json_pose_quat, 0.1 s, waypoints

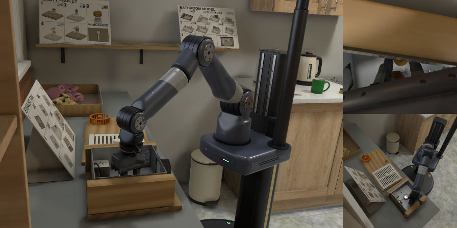R 623 112 50, 0 0 -100, 100 10 0, 32. Base. Camera 1081 910 593, -57 -76 -31, -81 59 6
{"arm": {"position": [0.623, 0.112, 0.050], "rotation": [0.002, 0.672, 0.741, 0.000], "gripper": 0.032}, "base": [0.000, 0.000, 0.000]}

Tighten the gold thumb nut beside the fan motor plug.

{"arm": {"position": [0.624, 0.111, 0.050], "rotation": [0.000, 0.353, 0.935, -0.001]}}
